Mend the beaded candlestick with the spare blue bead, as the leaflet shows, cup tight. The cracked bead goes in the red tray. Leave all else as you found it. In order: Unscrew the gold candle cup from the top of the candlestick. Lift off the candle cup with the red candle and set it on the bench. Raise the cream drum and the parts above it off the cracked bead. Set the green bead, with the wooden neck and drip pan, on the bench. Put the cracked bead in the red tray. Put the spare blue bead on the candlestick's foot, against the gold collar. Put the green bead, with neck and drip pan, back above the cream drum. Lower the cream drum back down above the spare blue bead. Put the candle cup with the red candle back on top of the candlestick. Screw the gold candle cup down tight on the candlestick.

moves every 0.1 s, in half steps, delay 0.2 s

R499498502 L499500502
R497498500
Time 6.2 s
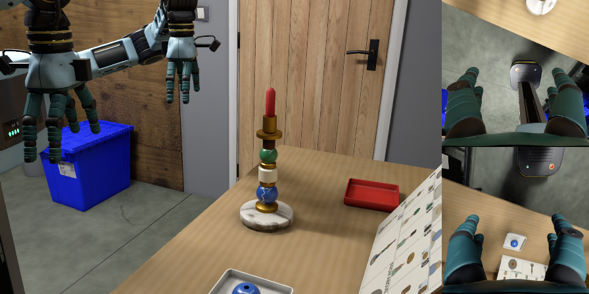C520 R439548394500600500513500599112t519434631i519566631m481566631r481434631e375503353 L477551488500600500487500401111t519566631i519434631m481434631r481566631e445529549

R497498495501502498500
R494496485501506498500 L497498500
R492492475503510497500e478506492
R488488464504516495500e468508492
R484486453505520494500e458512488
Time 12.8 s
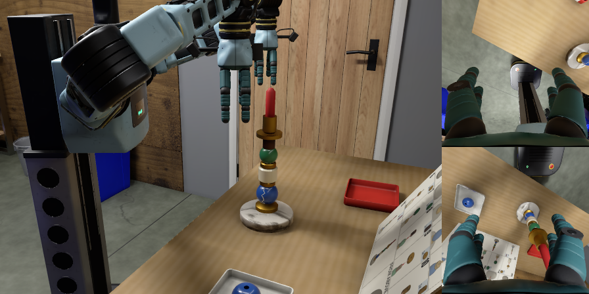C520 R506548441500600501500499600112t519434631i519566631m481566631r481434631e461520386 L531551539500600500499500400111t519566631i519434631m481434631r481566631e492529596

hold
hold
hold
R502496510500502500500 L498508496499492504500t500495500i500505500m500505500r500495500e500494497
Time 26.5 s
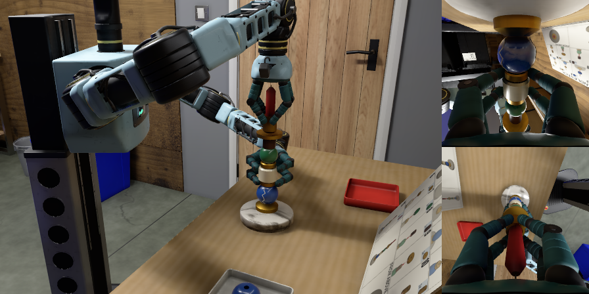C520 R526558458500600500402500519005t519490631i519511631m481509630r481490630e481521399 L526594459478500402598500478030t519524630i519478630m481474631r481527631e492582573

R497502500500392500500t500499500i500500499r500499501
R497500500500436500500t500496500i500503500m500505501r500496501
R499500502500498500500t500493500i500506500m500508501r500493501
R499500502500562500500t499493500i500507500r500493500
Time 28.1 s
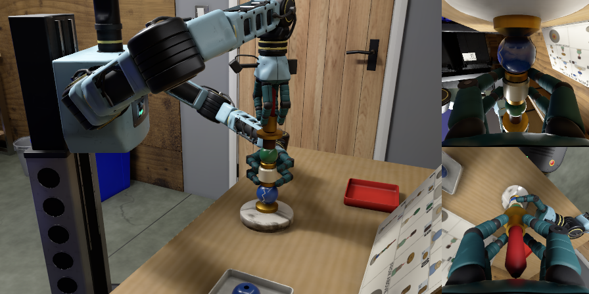C520 R526558458500600500493500600020t519482631i519518631m481518631r481482631e479518400 L526594459478500402598500478030t519524630i519478630m481474631r481527631e492582573

R499500502500636500500e492480506
R497500503500636500500
R499498502498636499500
R497498503498634499500e492480506
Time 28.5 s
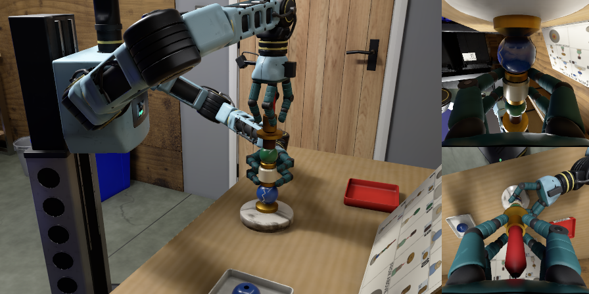C520 R526558458500600500570500572020t519482631i519518631m481518631r481482631e477515400 L526594459478500402598500478030t519524630i519478630m481474631r481527631e492582573

R499498502501634498500
R497498500501636498500e488476505
R497498500501636498500
R496498502500636500500
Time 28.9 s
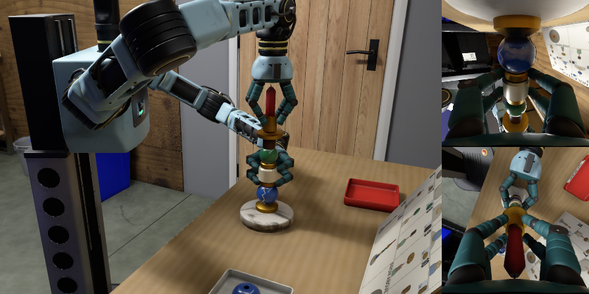C520 R526558458500600500600500507020t519482631i519518631m481518631r481482631e476511401 L526594459478500402598500478030t519524630i519478630m481474631r481527631e492582573

R497500503500636500500e490478512
R497500503500636500500
R499498502498636499500
R497496500498636499500e487474515
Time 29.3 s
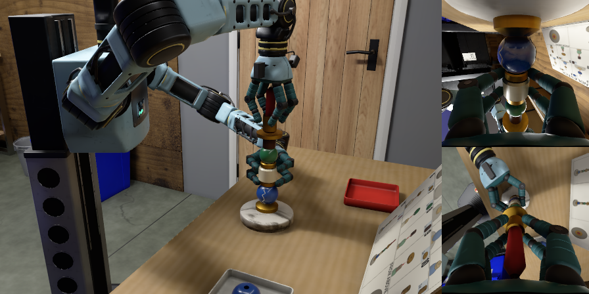C520 R526558458500600500564500423020t519482631i519518631m481518631r481482631e474508402 L526594459478500402598500478030t519524630i519478630m481474631r481527630e492582573

R497498500500636500500t500505500i500495500m500495500r500505500
R496498502500636500500e485470519 L499498502500500500500
R497498503500610500500t500505500i500495500m500495500r500505500
R499498502498566499500t500502499i500497499m500497499r500503499
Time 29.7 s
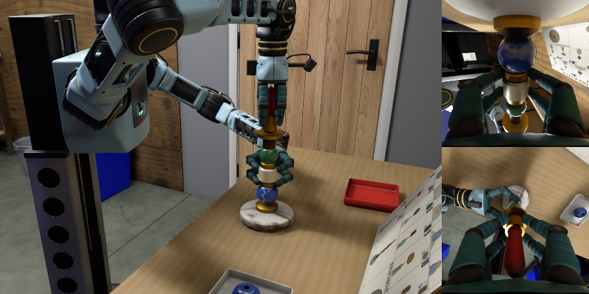C520 R526558458500600500486500401016t519484631i519516631m481516631r481484631e471503404 L526594459478500402598500478030t519524630i519478630m481474631r481527630e492582573

Rt500507497i500489496m500489496r500511496
Rt500512494i500481491m500481491r500519491
Rt500509496i500486493m500485493r500516493
Ri500487493r500515492
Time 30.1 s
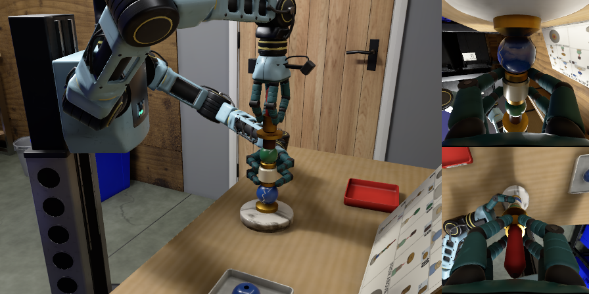C520 R526558458500600500449500414007t519488630i519512630m481512630r481488631e469500406 L526594459478500402598500478030t519524630i519478630m481474631r481527630e492582573

R499498502500474500500t499508497i500485492m500485492r500518491
R499498502500430500500t499510496i500481491m500482491r500521489
R499498502500390500500t499508497i500484493m500485493r500518492e515520489
R499496502500370500500t499508497i500485493m500486493r500516492
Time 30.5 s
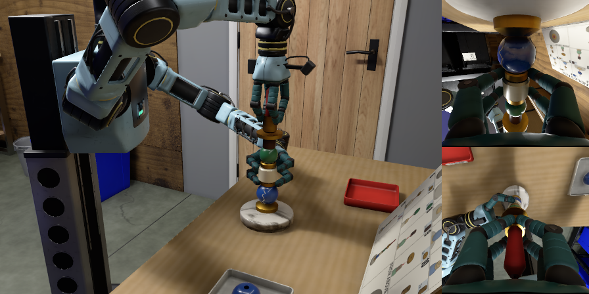C520 R526558458500600500456500410000t519493628i519508629m481507629r481491630e470501406 L526594459478500402598500478030t519524630i519478630m481474631r481527630e492582573

R499496502500366500500t499506497i500487493m500488494r500514493
R499498502500364500500t499504499i500490496m500492497r500510496e515526489
R499498502500364500500t499502500i500494497m500495498r500507497
R497498503500364500500t499500501i500496499m500498499r500504499
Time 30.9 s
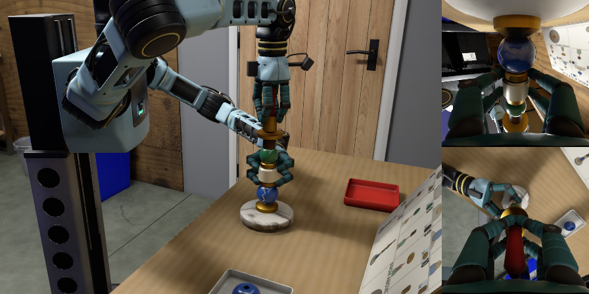C520 R526558458500600500532500405000t520494628i519507629m481506629r481493629e472505404 L526594459478500402598500478030t519524630i519478630m481474631r481527630e492582573

R496498502500364500500t499499500i500497499m500499499r500503499e514522493
R496498502500364500500t499498501i500498500m500501500r500502500
R496500502499364502500t499498501i500499500r500501500
R497500500499364502500t499498501i500499500m500501501r500500499e513518497
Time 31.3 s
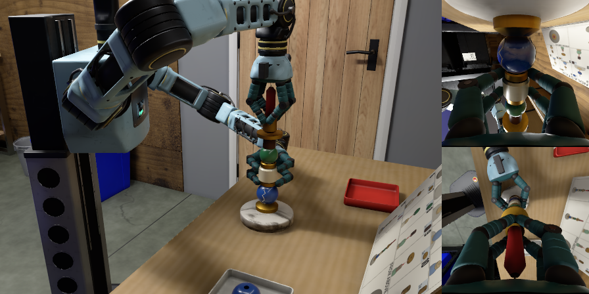C520 R526558458501600500587500451000t520493629i519509630m481507629r481492630e474509402 L526594459478500402598500478030t519524630i519478630m481474631r481527630e492582573

R497500500499364502500t499498501i500499500m500501501r500499500
R499500502500364500500t499498501i500499500m500502501
R497500500500364500500i500499500e511518499
R497500500500364500500i500500499
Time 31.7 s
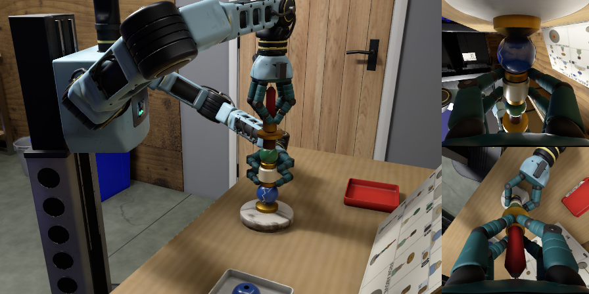C520 R526558458500600500591500541002t519492630i519510631m481508630r481491630e476512401 L526594459478500402598500478030t519524630i519478630m481474631r481527630e492582573

R497500500500364500500t499498500i500500499r500499500
R497500500499364502500i500499500e511516499
R499500502497364500500i500499500
R497500503498364499500
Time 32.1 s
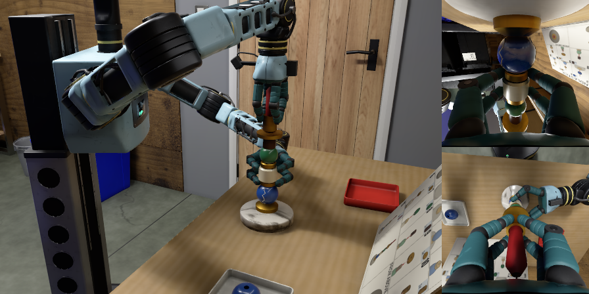C520 R526558458500600501530499595004t519491630i519511630m481508630r481491630e478516400 L526594459478500402598500478030t519524630i519478630m481474631r481527630e492582573

R496500502500364500500e508516499
R497500500500364500500i500498500m500501500r500501500
R497500500500364500500t500501500i500497500m500499500r500502500
R497500500500364500500i500497499r500503499e507514501
